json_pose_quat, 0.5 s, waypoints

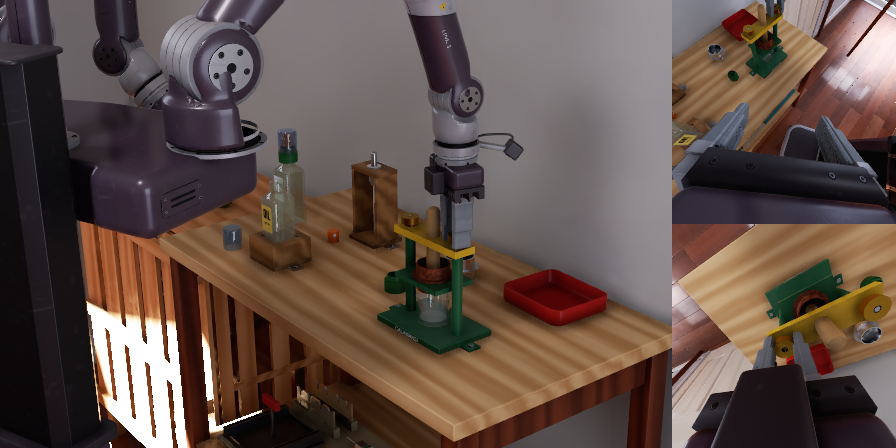R 420 -345 179, 2 0 -100, 60 80 2, 27. L 281 9 285, 17 -66 -73, -98 -18 -7, 94. Base. Camera -990 -1099 813, 77 53 -36, 56 -83 -3
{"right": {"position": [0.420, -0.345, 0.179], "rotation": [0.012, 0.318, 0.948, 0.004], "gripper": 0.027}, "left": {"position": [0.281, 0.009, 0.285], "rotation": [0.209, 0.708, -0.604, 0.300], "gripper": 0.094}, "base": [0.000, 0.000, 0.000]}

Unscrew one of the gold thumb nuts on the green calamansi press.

{"right": {"position": [0.419, -0.348, 0.179], "rotation": [0.011, 0.710, 0.704, 0.007], "gripper": 0.038}, "left": {"position": [0.281, 0.007, 0.286], "rotation": [0.208, 0.708, -0.605, 0.300]}}
